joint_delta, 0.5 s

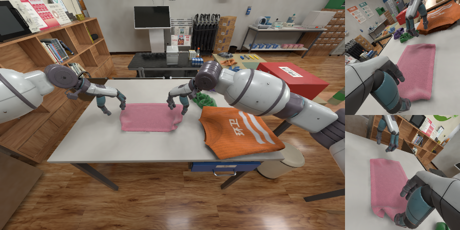R joints 97 44 -69 114 67 -65 17, 688 -29 929, 0 1 -100, 64 77 0, 52, tips 21 22 153, 30 94 155, 6 94 154. L joints 103 72 -77 110 94 -53 -16, 686 311 928, -1 0 -100, -64 77 0, 52, tips 22 -22 153, 29 -94 155, 6 -95 154. Torso joints 404. Base. Head 0 46. Camera 227 0 1356, 70 0 -72, 0 -100 0

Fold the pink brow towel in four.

R501481501510388439688500t500500500i500500500m500500500 L505496497523363507729501t500501500i500500500m500499500 B500500500
